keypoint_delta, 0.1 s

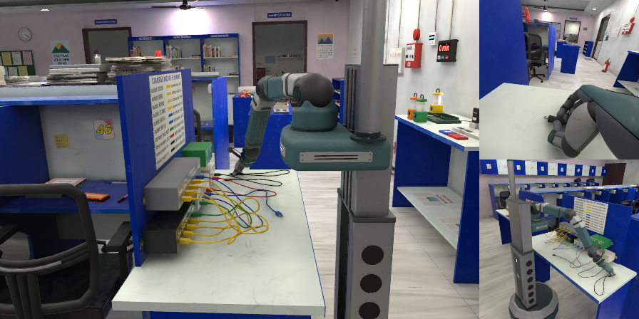R -45 543 1850, -54 81 21, 33 -2 94, 2, tips 18 34 106, 18 57 108, 6 44 68. Base. Camera 546, -1 24 97, 100 3 0

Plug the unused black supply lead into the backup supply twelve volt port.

R503511494492492511491492502t500501499i500498499m500500500
